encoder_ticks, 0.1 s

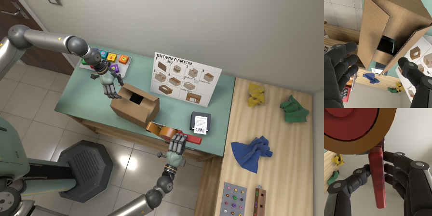R joints 41 50 -32 68 -24 25 23, 795 -352 299, 81 58 -4, -25 42 87, 15, tips 0 -18 145, 23 15 146, 0 15 146, -23 15 147. L joints 102 26 -91 80 -72 16 15, 645 46 316, 14 -38 -92, 70 69 -18, 71, tips 0 45 145, 23 -44 147, 0 -44 147, -23 -44 147. Torso joints 805. Base. Camera 614 -452 1224, 18 29 -94, 85 -53 0
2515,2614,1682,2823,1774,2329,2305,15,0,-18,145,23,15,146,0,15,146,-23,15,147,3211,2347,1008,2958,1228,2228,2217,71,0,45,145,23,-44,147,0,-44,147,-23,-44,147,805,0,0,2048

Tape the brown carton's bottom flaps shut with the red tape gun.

2567,2516,1639,2680,1801,2355,2254,1,0,14,126,23,-1,139,0,-3,138,-23,-5,138,3217,2342,990,2943,1228,2240,2147,72,0,46,145,23,-44,147,0,-44,147,-23,-44,147,805,0,0,2048
